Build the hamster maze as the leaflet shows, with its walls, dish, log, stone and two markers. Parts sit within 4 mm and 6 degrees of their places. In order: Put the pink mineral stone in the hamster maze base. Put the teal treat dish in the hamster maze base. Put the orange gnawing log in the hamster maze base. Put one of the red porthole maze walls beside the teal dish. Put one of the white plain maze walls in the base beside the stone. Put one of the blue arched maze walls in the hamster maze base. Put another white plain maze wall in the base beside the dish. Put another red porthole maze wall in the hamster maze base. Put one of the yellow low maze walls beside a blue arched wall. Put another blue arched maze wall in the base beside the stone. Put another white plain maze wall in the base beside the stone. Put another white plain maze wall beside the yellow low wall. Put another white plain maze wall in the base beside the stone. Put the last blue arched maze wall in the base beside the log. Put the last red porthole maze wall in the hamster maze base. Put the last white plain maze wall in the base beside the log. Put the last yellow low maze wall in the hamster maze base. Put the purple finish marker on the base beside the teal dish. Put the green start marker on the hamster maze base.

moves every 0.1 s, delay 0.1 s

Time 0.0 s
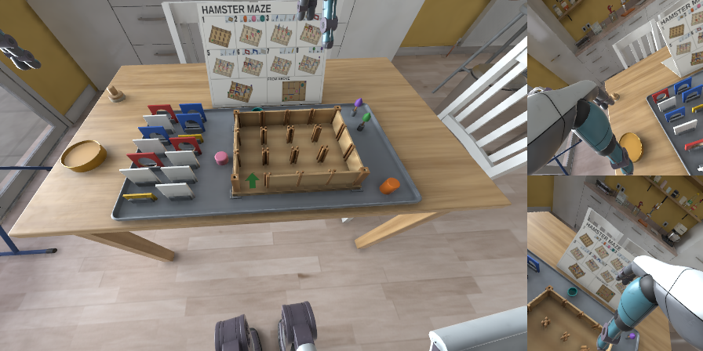C557 R525535372500600500483500598119t521486652i530630654m506630655e631527316 L376547341501600500518499402119t522514652i530370654m506370654e333558233 E489558

hold
B498498499
B493493496
B487486492
B480479488
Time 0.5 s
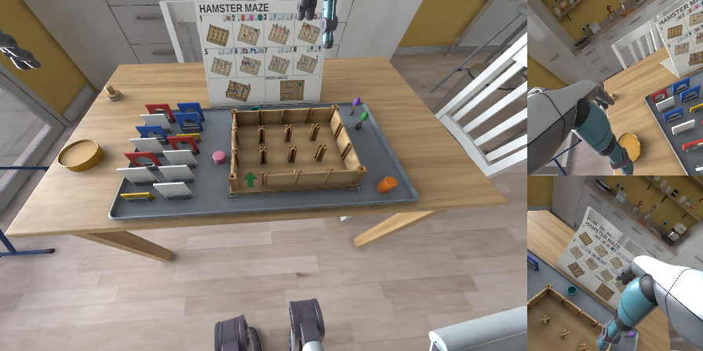C557 R525535372500600500483500598119t521486652i530630654m506630655e631527317 L376548341501600499518499402119t522514652i530370654m506370654e333558233 E489558

B474474485
B470470483
B468467482
B467466482
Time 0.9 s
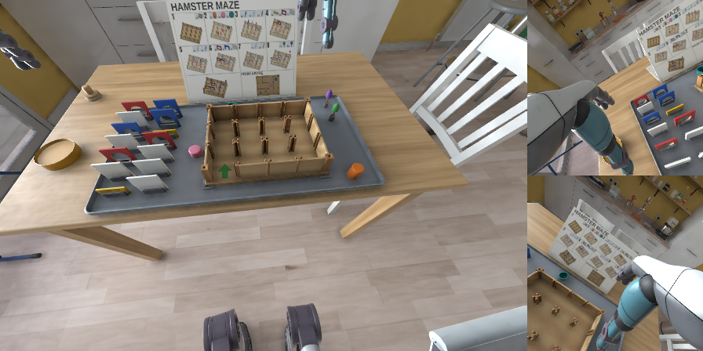C557 R525535372500600500483500599119t521486652i530630654m506630655e628527319 L376547341501600499518499402119t522514652i530370654m506370654e331558233 E489558

B468468482
B470470482
B474473484
B479478488
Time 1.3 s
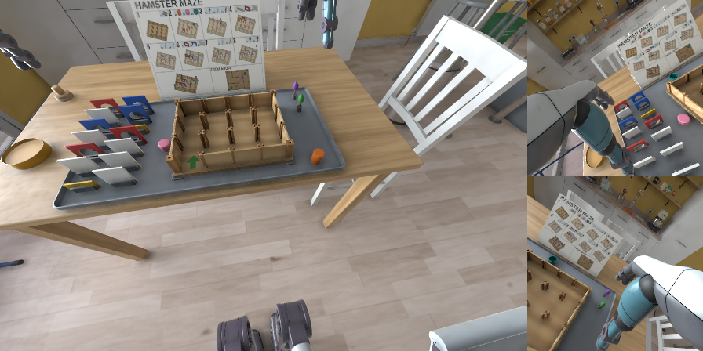C557 R525535372499600500483499598119t521486652i530630654m506630655e628527319 L376547341500600500518500402119t522514652i530370654m506370654e331558233 E489558

B485485492
B492492495
hold
hold
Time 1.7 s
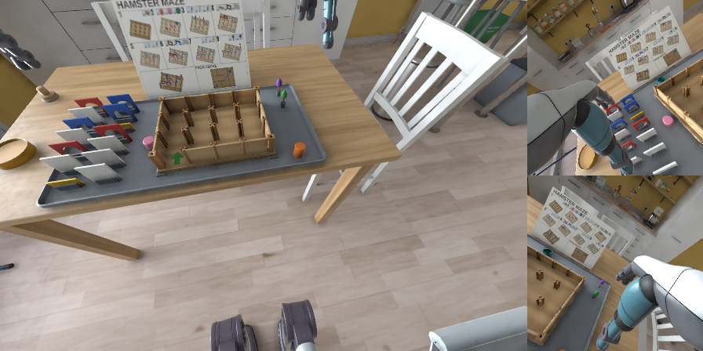C557 R525535372499600501483499598119t521486652i530630654m506630655e630527317 L376547341500600500518500402119t522514652i530370654m506370654e333558233 E489558

hold
hold
hold
hold
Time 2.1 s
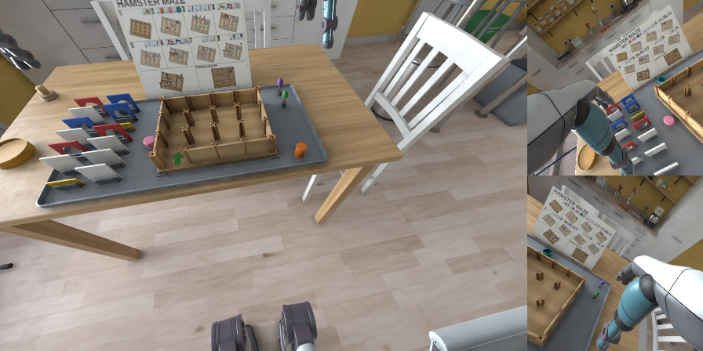C557 R525535372500600500483500598119t521486652i530630654m506630655e631527316 L376547341501600500518499402119t522514652i530370654m506370654e333558233 E489558

hold
hold
E507495
E529480
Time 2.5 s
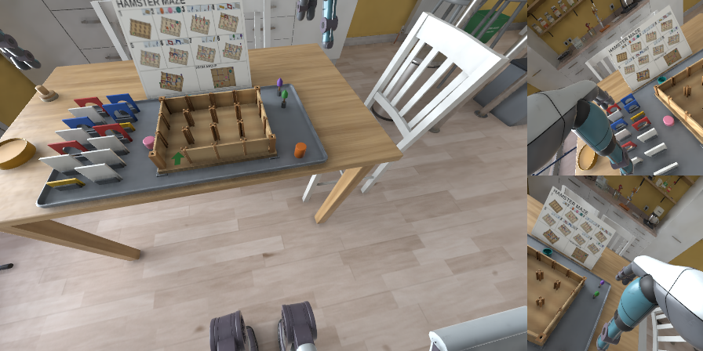C557 R525535372500600500483500599119t521486652i530630654m506630655e631527316 L376547341501600500518499402119t522514652i530370654m506370654e333558233 E489558

E558460
E580445
E581445
E559460
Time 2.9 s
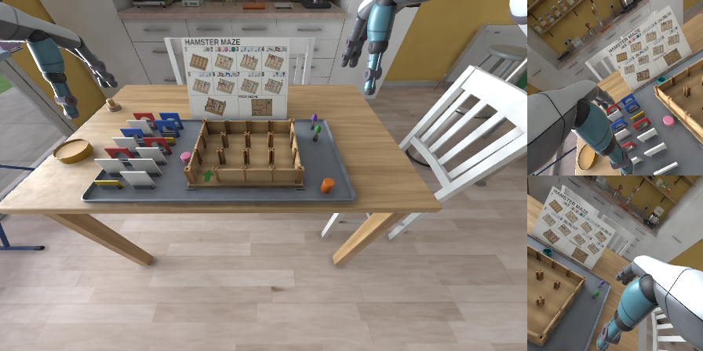C548 R556538359500600500507500600119t521486652i530630654m506630655e646529280 L404549364500600499494499400119t522514652i530370654m506370654e337560269 E503548

hold
hold
hold
hold
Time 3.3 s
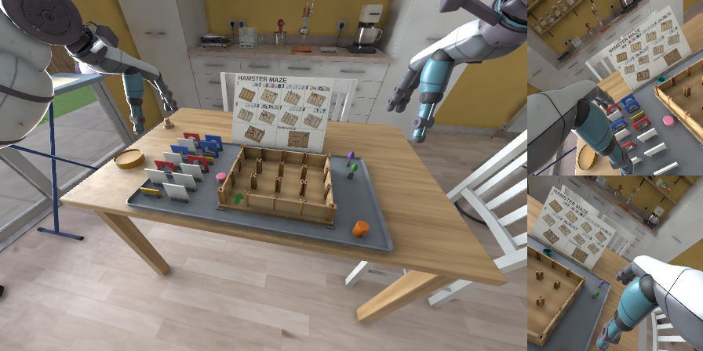C542 R574539346500600500522500598119t521486652i530630654m506630655e651531254 L425551375500600499479499402119t522514652i530370654m506370654e344562292 E512542

hold
hold
hold
Le495491496
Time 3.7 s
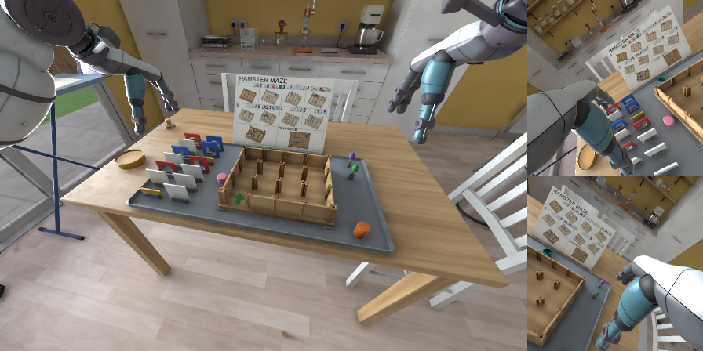C542 R574539346500600500522500598119t521486652i530630654m506630655e651531254 L425551375500600499478499402119t522514652i530370654m506370654e344562292 E512542

Le490481492
Le488477490
Le489478490
Le490478490
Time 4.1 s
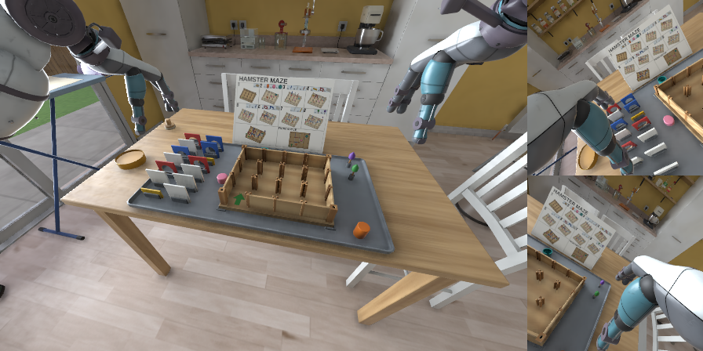C541 R574539346500600500522500598119t521486652i530630654m506630655e651531254 L425551375500600499478499402119t522514652i530370654m506370654e341556290 E512542

Le491479491
Le492481491
Le493483492
Le494482492
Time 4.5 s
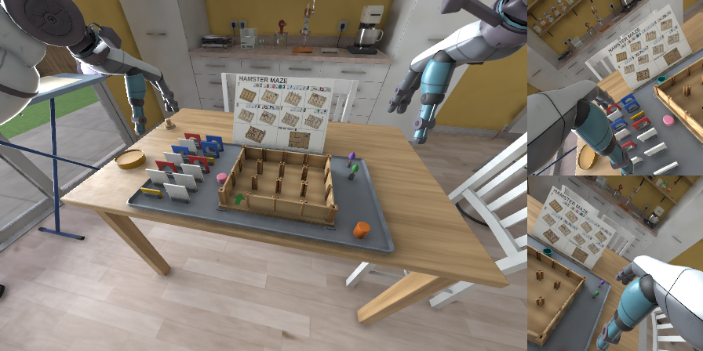C542 R574539346500600500522500598119t521486652i530630654m506630655e651531254 L425551375500600499478499402119t522514652i530370654m506370654e337547286 E512542

Le495484493
Le495486493
Le495488493
Le496487494
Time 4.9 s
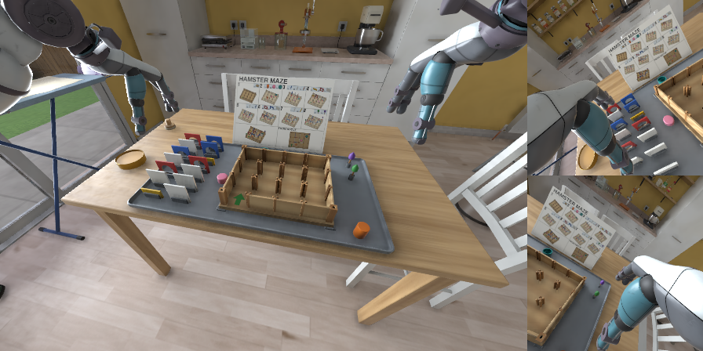C541 R574540346500600500522500598119t521486652i530630654m506630655e651531254 L425551375500600499478499402119t522514652i530370654m506370654e335541283 E512542

hold
Le497492496
Le497488495
hold
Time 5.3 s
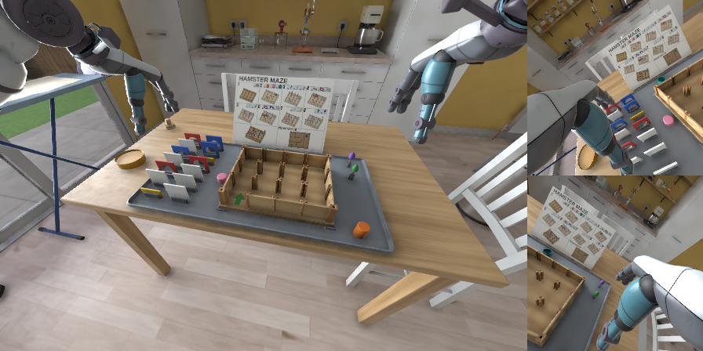C542 R574539346500600500522500598119t521486652i530630654m506630655e651531254 L425551375500600499478499402119t522514652i530370654m506370654e334536282 E512542

Le497491496
Le497489495
L500499500
Le498491497
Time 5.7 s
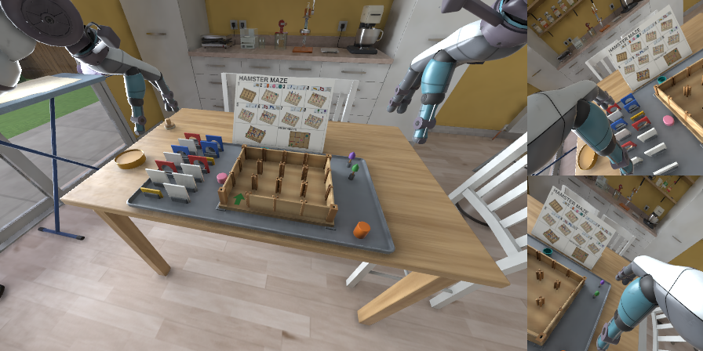C542 R574539346500600501522500598119t521486652i530630654m506630655e651531254 L425551375500600499478499402119t522514652i530370654m506370654e333532280 E512542

Le498491497
hold
Re500499500 Le499492497
L500501500
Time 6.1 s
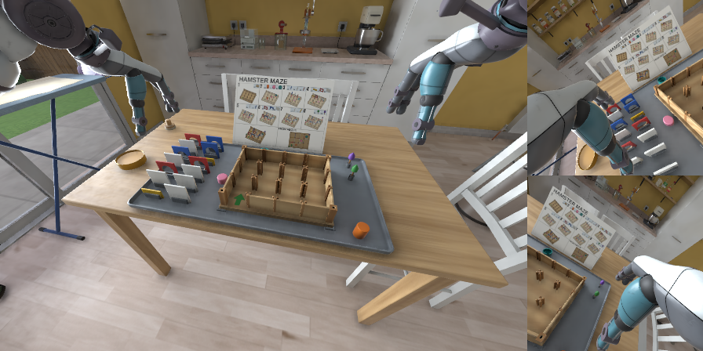C541 R575540346500600500522500598119t521486652i530630654m506630655e651531254 L425552375500600499478499402119t522514652i530370654m506370654e333529279 E512542

Re500499500 L500499500500500499500e499491496
Le499491496
Re500503501
Le500497498
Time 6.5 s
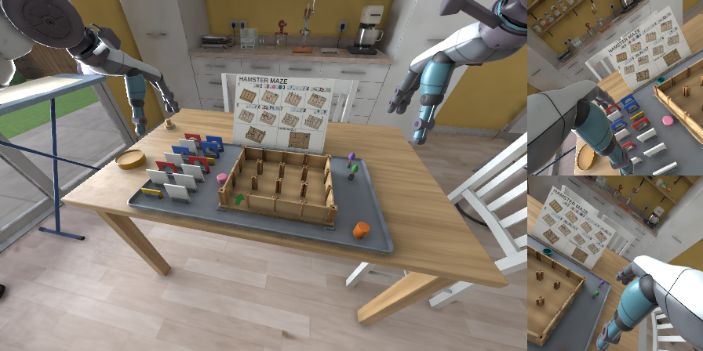C542 R575540346500600501522500598119t521486652i530630654m506630655e651531254 L425551375500600499478499402119t522514652i530370654m506370654e332525278 E512542

hold
hold
hold
hold
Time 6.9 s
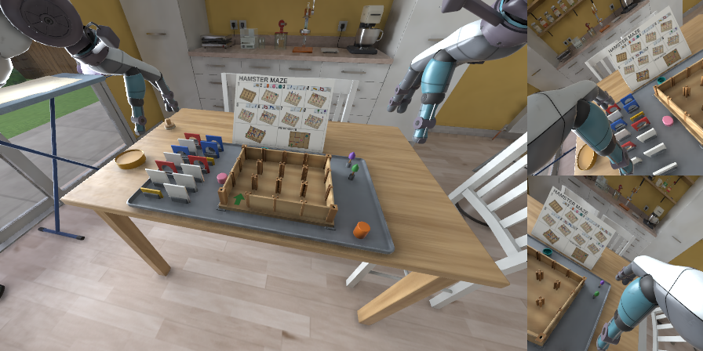C542 R574539346500600501522500598119t521486652i530630654m506630655e651531254 L425551375501600499478499402119t522514652i530370654m506370654e332524277 E512542

R503499499 L509500501t500498501i500502501m500503500
R507497499 L519500501t500494501i500506501m500506500
R513495498 L533500501t500491501i500509501m500509500
R518493497 L543500502t500490501i500510500m500511500
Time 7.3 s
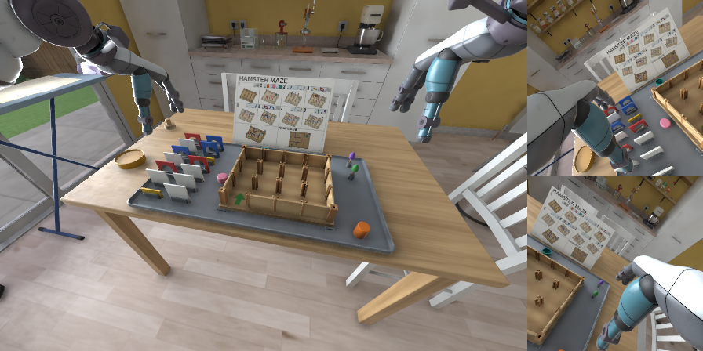C542 R576538346500600500522500598119t521486652i530630654m506630655e652531253 L431551375501600499479499402115t522510653i530375655m506374654e334523280 E512542

R522490495 L548503502t500489500i500510500m500511500
R525488495 L546510502t500489500i500510500m500511500e522488531
R528487494 L539522502t500489500i500510500m500511500
R530487494 L531534501t499489500i500511500m500511500
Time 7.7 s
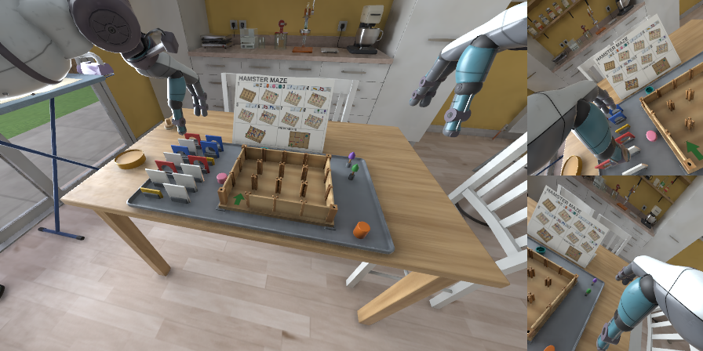C542 R586534343500600500522500598119t521486652i530630654m506630655e654530247 L450554376500600499479499402088t522496653i530388655m506387654e342518293 E512542

R529487494 L522546500t500489500i500511500m500511500
R529487494 L516552500t500490500i500511500m500511500
R528487494 L509555501t500490500i500511500m500512500e503515506
R526488495 L505555500500500500500t500491500i500505500m500505500e503515505
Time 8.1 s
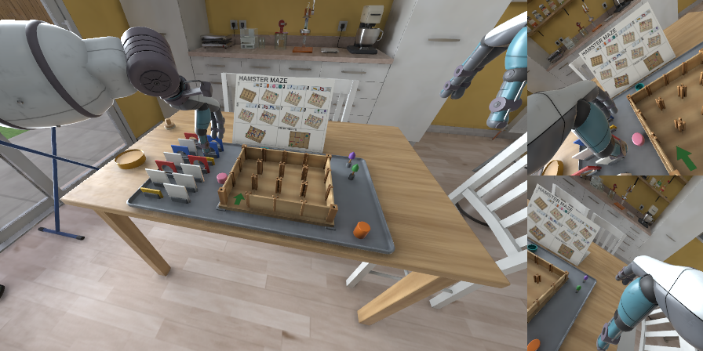C542 R599528341500600501522500598119t521486652i530630654m506630655e657529238 L459574376500600499479499402062t522484653i530402655m506401654e347522300 E512542

R524489495 L502552500t500498500i500505500m500505500e501515503
R520491496 L501548500t500498500e500515502
R514493497 L500536500m500501500
R508496498 L500525500t500489498i500507498m500503499
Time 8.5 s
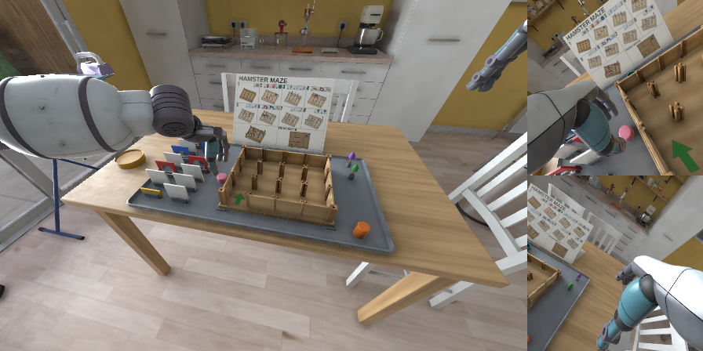C542 R608524339500600501522499598119t521486652i530630654m506630655e659528232 L460595376500600499479499402050t522478653i530408655m506408654e348528302 E512542

L499513500t500498500i500501500m500501500
R501500500 Lt500495500i500503500m500503500
Lt500504501i500497501m500499501
Lt500502500m500499500
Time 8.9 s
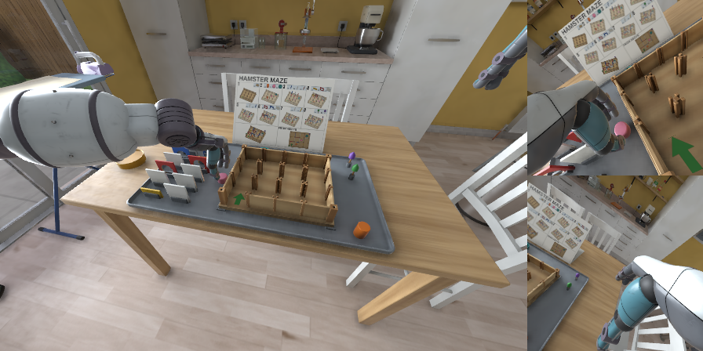C542 R610523338500600501522499598119t521486652i530630654m506630655e659528231 L460600376500600499479499402043t521473653i530411654m506410654e348531302 E512542

L501501500
L502506500
L503512501
R500500500 L502516501
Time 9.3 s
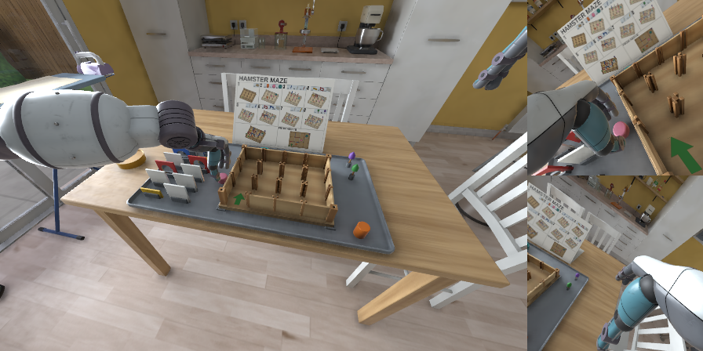C541 R610523338500600501522499598119t521486652i530630654m506630655e659528231 L460602376500600499479499402047t521476653i530409655m506408654e349532303 E512542

L501517501t500498500i500502500m500501500
L500515500t500499500i500501500m499500500
L500510500t500495500i500503500m500501500e501500501
L500505500t500498500i500501500m500502500
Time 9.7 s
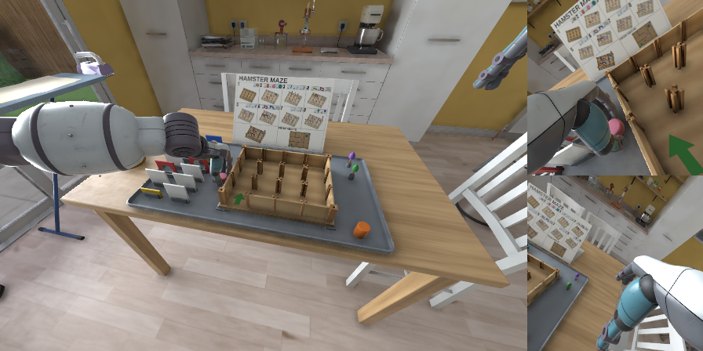C542 R610523338500600501522500598119t521486652i530630654m506630655e659528231 L461608376500600499479499402045t521474653i530410655m506409654e350534304 E512542

L500502500t500497500i500503500m500501500
Lt500501500i501500500
Lt500499500i500501500
Lt500495499i500503499m500502499
